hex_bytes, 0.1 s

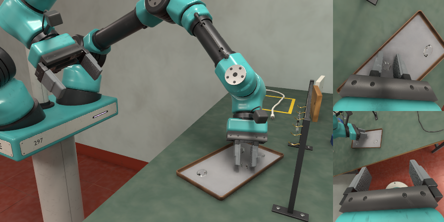R -193 143 596, 66 69 -28, -54 19 -82, 94. L 195 351 605, -10 84 -54, -98 0 18, 27. Camera 377, 0 34 94, 100 0 0

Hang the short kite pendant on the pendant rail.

800800800800800800000800800800800800800DA0
